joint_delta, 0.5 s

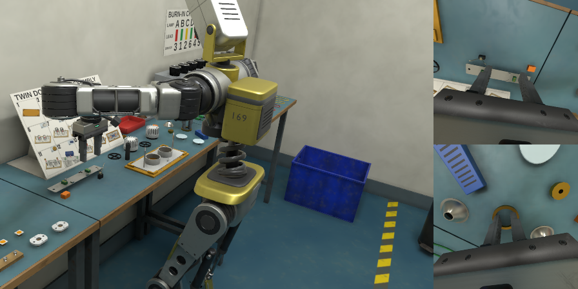R joints 53 76 -77 79 -95 66 -137, 388 -513 14, 0 -1 -100, 64 77 0, 19. L joints 91 50 -104 118 -96 78 -113, 380 186 122, 1 0 -100, 2 100 0, 54. Torso joints 440. Base. Camera -421 1150 713, 33 -86 -38, -90 -41 13

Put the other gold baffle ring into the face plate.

R541557532660482584604507 B500500500
